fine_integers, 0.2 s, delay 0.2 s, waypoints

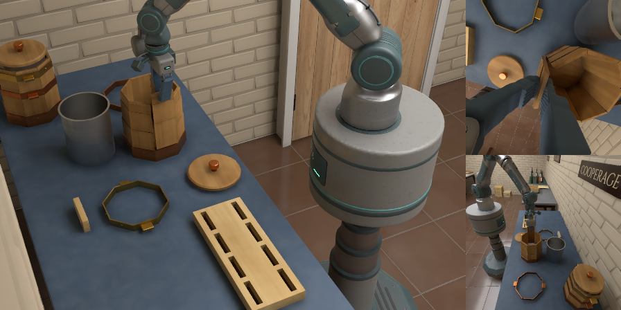R 567 -203 226, 0 -1 -100, 34 -94 1, 8. Base. Camera 607 1327 1247, -12 -77 -63, -99 16 -1
56750,-20269,22557,30881,5333,-72,814,0,0,0

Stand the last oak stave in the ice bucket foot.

56973,-20781,22475,30838,5345,-59,26,5,-15,0
